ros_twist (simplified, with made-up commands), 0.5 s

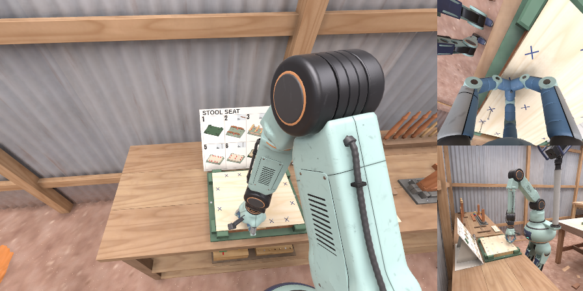R 302 66 825, 1 0 -100, 100 0 1, 0, tips 0 -4 131, 5 4 131, -6 4 131. Base. Head -5 48. Camera 47 203 1563, 67 -6 -74, -9 -100 0

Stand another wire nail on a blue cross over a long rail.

twist: {linear: {x: -0.001, y: 0.000, z: 0.001}, angular: {x: 0.00, y: 0.00, z: 0.00}}
gripper: {position: 0.008}
thumb: {thumb_x: 0.000, thumb_y: -0.050, thumb_z: 0.030}
index: {index_x: 0.060, index_y: 0.035, index_z: 0.047}
middle: {middle_x: -0.058, middle_y: 0.034, middle_z: 0.050}
cmd_vel: {linear: {x: 0.000, y: 0.000}, angular: {z: 0.000}}
head: {pan: 0.00, tilt: 0.00}
